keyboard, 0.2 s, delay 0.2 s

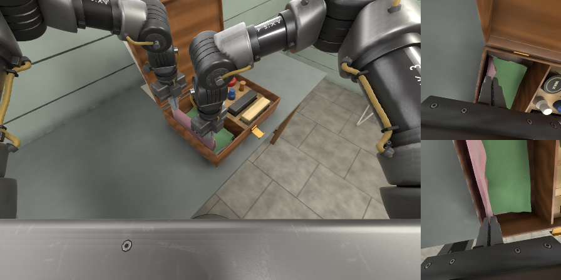R -3 464 312, 0 100 0, 70 0 71, 3. L -138 448 445, 0 100 0, 70 0 71, 2. Base. Head 0 57. Camera 582, 0 84 54, 100 0 0

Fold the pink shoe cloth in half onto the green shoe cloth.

R> d4 f4 w4 x3 L> d5 f5 w5 x2
